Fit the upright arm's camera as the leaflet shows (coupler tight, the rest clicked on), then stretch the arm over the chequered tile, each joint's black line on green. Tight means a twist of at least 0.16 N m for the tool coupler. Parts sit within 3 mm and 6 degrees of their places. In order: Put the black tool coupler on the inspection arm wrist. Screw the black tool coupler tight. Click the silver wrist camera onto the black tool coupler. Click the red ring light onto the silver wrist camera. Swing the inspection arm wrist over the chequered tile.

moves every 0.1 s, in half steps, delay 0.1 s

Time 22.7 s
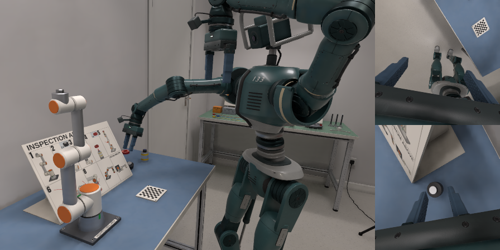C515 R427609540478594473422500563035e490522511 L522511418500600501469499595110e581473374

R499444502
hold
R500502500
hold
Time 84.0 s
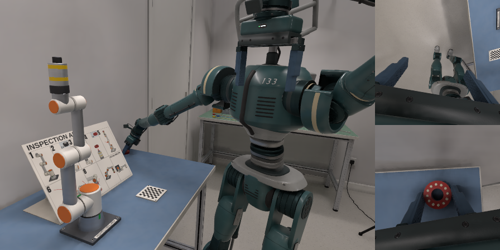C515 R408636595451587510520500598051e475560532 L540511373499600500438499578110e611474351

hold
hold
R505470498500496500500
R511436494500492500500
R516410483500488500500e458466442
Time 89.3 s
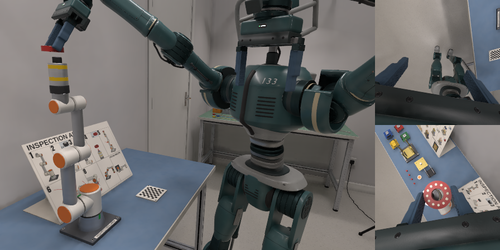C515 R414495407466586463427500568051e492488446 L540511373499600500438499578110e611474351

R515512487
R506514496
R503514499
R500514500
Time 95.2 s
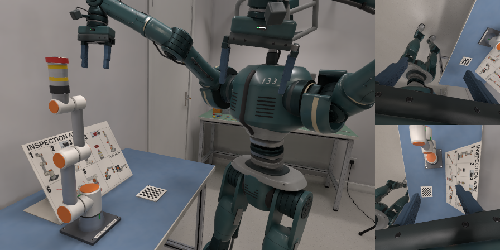C515 R423506452497598483402500521070e492484449 L534511373497596527404489527110e607480347

L474498490533434480500e488528484
L475500487535432476500e490532483
R500500500 L474500484536430472500e490534483
L473500482537430466500e489534484
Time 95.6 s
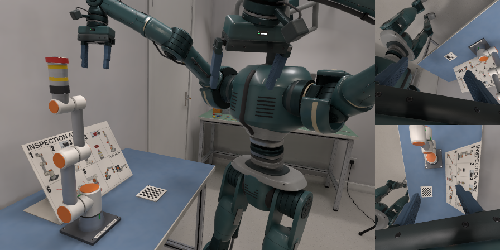C515 R423506452497598483402500521070e492484449 L528511371493588547402504479110e604486343

L472500479541430461500e489538484
L472502474543430458500e491538485
L474502469544430454500e493538486
L476504465546432450500e495540487
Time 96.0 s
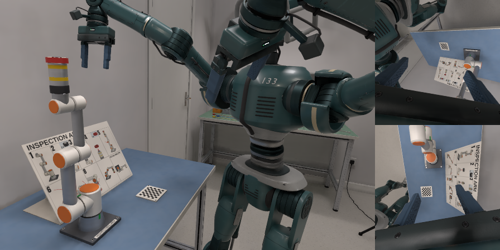C515 R423506452497598483402500521070e492484449 L523511366486574566431540441110e601493340

L476506461547434449500e495542487
L477508457548438445500e496540489
L479510454551442444500e500542491
L482512451552444442500e500540491
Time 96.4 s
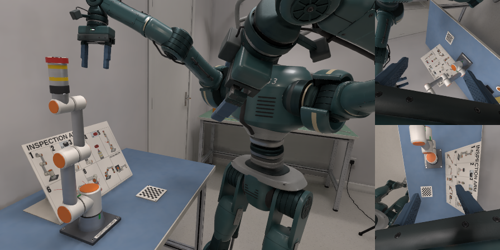C515 R423506452497598483402500521070e492484449 L518512358475555580485579441110e600502337

L486514448552448442500e501538492
L487518446554452443500e501538494
L489520447553456445500e502536495
L493520447552460447500e502534495
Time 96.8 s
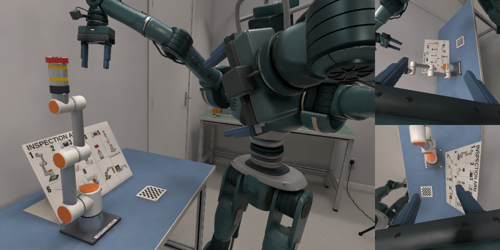C515 R423506452497598483402500521070e492484449 L514515347462535586538590479110e600510336

L496520446553464449500e503534497
L499524447552468451500e503532497
L500524450549472454500e502530496
L502522451547474458500e505528498
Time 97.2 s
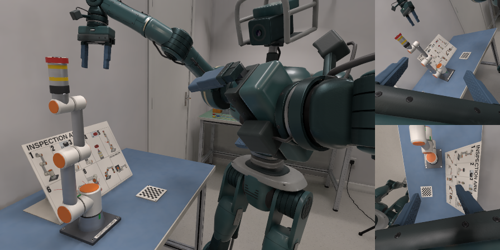C515 R423506452497598483402500521070e492484449 L513520336449519584569568526110e601517335

L505524454543478462500e504526500
L505522459541482468500
L505520463537484471500
L506518468532486473500
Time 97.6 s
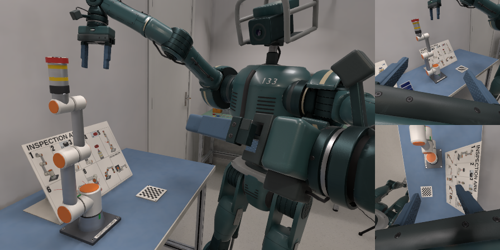C515 R423506452497598483402500521070e492484449 L514525326439507579576534555110e601523335

L506516472527488479500
L506514476523490484500
L505512483519492487500
L503508488513496490500e500510500
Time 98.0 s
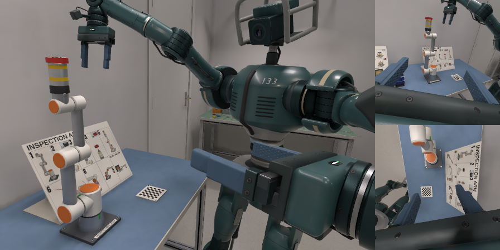C515 R423506452497598483402500521070e492484449 L516528320433502574574508567110e603525335

L501504492507498494500e496512500
Le499506502
L500500500
hold
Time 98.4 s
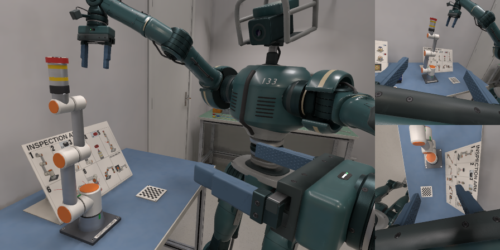C515 R423506452497598483402500521070e492484449 L516529318431500573573500569110e602527335

hold
B501501498
B501504493
B502507484
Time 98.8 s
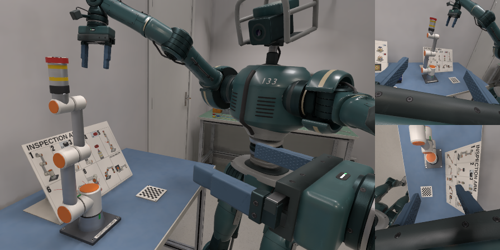C515 R423506452497598483402500521070e492484449 L516530318432500573573500568110e602527335

B503511475
B504516466
B505520458
B506523450
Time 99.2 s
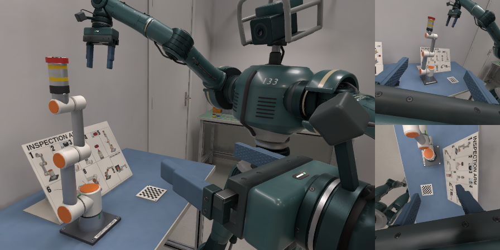C515 R425506460495598483404500529070e493484451 L506530318438500578578500562110e595527329

B507526443
B509529436
B510532430
B510534426
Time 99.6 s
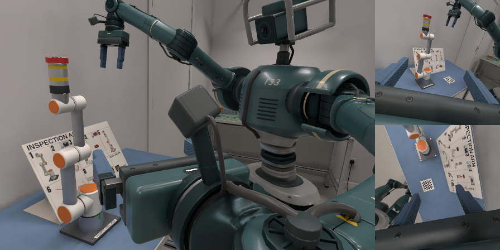C515 R431506476492598484411500545070e496484455 L486529322452500588588500548110e577527318

B510536422
B511537419
B512537417
B512538416
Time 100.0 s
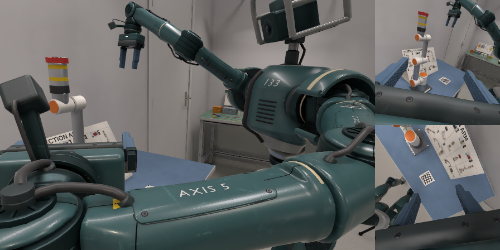C515 R443506495489598486423500564070e501484459 L461529333474500597597500526110e549527308

B512538416
B512538417
B512536419
B511535421
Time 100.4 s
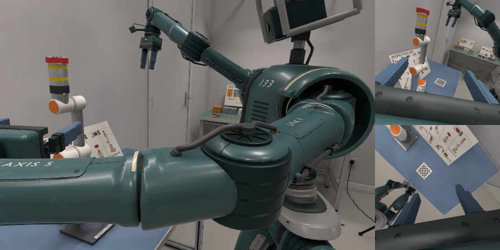C515 R459506511486598490442500581070e507484463 L437530350499500600600500501110e516527304

B510534426
B509532431
B508529437
B508526443
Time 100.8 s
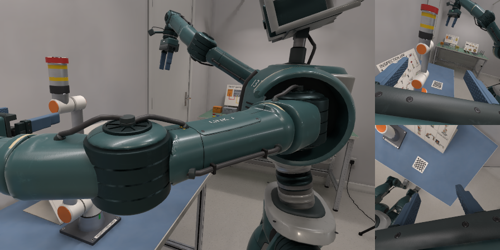C515 R477506522484598493460500592070e513484465 L421530369520500598598500480110e488527308

B507522450
B505519458
B504515466
B503512475
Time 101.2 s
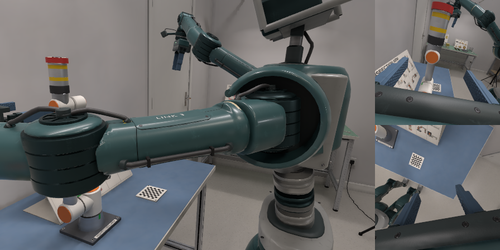C515 R489506528483598495473500596070e518484465 L412530384534500594594500466110e469527314

B502507484
B500503493
hold
hold
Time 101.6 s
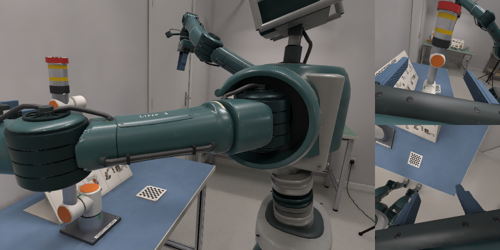C515 R493506529483598496477500597070e519484465 L410530388537500593593500463110e462527317

hold
hold
hold
hold
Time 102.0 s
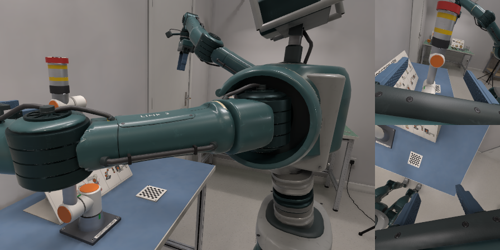C515 R493506529483598496477500597070e519484465 L410530388537500593593500463110e463527317

L513504530500500500482
L523510561500500500464
L530510577
L530506575500498500462
